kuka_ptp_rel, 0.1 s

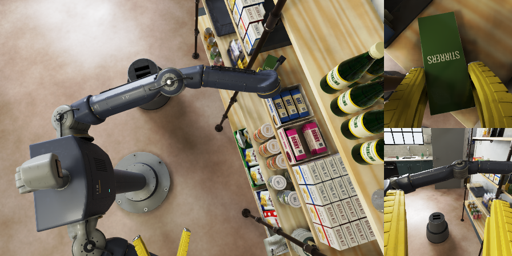R joints 64 37 16 128 -88 102 -11, 337 -231 285, 11 99 -7, 99 -11 -10, 110. L joints 105 6 -114 32 -127 95 44, 895 254 29, 41 43 -80, 74 -68 1, 59. Camera 454 -116 992, 6 22 -97, 97 -24 0

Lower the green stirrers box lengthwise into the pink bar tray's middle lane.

R: PTP_REL {A1 0.04, A2 -0.02, A3 -0.04, A4 0.03, A5 -0.03, A6 -0.02, A7 0.06}
L: PTP_REL {A1 1.22, A2 1.57, A3 0.83, A4 2.81, A5 0.74, A6 0.12, A7 -0.39}
L: GRIP(42.8)
